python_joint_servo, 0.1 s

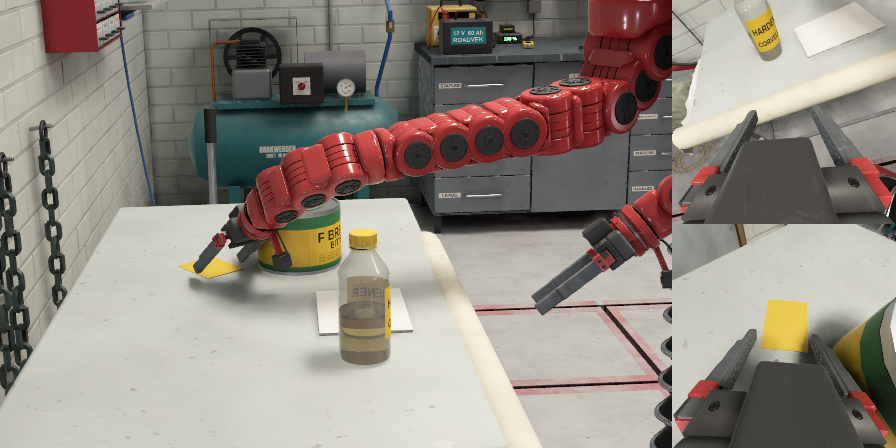R joints 11 28 12 -1 -47 -21 79, 596 -678 949, -10 -76 -64, -99 13 0, 80. L joints -8 7 30 37 73 -25 6, 550 -60 999, 54 -57 -62, -81 -56 -19, 80. Torso joints 700. Camera 1770 685 1501, -71 -66 -26, -67 74 -2
right.servo_j([0.186, 0.483, 0.211, -0.010, -0.821, -0.369, 1.378])
right.gripper.move(0.080)
left.servo_j([-0.134, 0.114, 0.531, 0.641, 1.268, -0.442, 0.104])
left.gripper.move(0.080)
torso.move(0.700)

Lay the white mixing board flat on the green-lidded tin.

right.servo_j([-0.020, 0.508, 0.316, -0.032, -0.836, -0.360, 1.360])
left.servo_j([-0.134, 0.114, 0.529, 0.641, 1.267, -0.441, -0.434])
